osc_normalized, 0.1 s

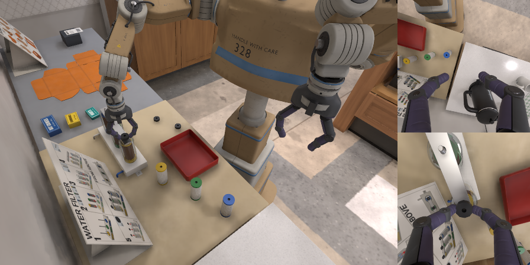R 480 -328 177, 0 0 -100, -76 65 0, 24, tips 0 -20 145, 0 21 146. L 406 238 462, 0 0 -100, -1 100 0, 54, tips 0 35 146, 0 -35 147. Base. Camera 871 255 888, -59 -37 -72, -56 82 4

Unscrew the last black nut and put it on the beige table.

[-0.006, 0.003, 0.001, -0.003, -0.001, 0.326, 0.85, 0.000, 0.000, 0.000, 0.000, 0.000, 0.000, 0.000, 0.000, 0.000, 0.000, 0.000, 0.000, 0.15, 0.000, 0.000, 0.000, 0.000, 0.000, 0.000, 0.000, 0.000, 0.000]
